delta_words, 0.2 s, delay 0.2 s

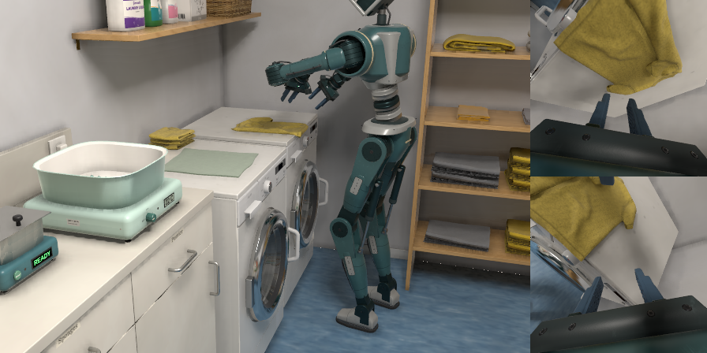R 243 598 2874, -66 71 24, -45 -63 63, 56. L 102 564 2777, -45 80 39, -86 -28 -42, 31. Base. Camera 703, 0 32 95, 100 0 0

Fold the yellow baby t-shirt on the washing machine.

R right 4 down 25 near 20 tipaway 11 ccw 9 tipleft 7 close 8 L left 29 down 6 away 29 tipaway 2 ccw 5 tipright 7 open 3 B500500500
